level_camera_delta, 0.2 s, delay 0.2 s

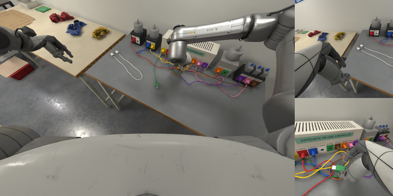R 200 469 506, -14 90 40, 95 1 31, 5, tips 16 33 134, 21 61 135, 7 49 67, -11 47 60. L -389 341 409, 33 94 9, 26 0 -97, 11, tips 15 -31 135, 17 -70 136, 7 -47 81, -11 -43 72. Base. Head 0 62. Camera 1390, 0 88 47, 100 0 0

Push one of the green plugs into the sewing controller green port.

R520506532501562499495t494523492i499484493m500499501r500500500 L500500500500500500501t499500500i499500500m500500499r500500500 B500500500
